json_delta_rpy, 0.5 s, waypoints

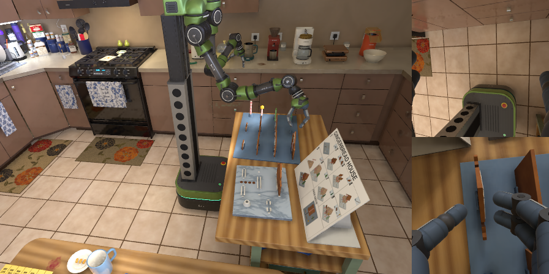R 625 -436 167, -10 -53 -84, -99 10 5, 28, tips 0 -23 146, 12 22 147, -12 22 147. L 230 546 158, -28 35 -89, 93 -13 -35, 126, tips 0 75 145, 12 -74 147, -12 -74 147. Base. Camera 388 -1669 942, -17 80 -57, 98 17 -6

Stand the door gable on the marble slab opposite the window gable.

{"right": {"position": {"x": -5.5, "y": -28.5, "z": -45.4}, "rotation": {"roll": 0.2, "pitch": 0.0, "yaw": -0.5}, "thumb": {"thumb_x": 0.0, "thumb_y": 0.3, "thumb_z": 0.0}, "index": {"index_x": 0.0, "index_y": -0.2, "index_z": -0.1}, "middle": {"middle_x": 0.0, "middle_y": -0.2, "middle_z": -0.1}}, "left": {"position": {"x": -0.1, "y": -0.2, "z": 0.1}}, "base": {"forward": 0.0, "left": -0.1, "turn_left": 0.0}}
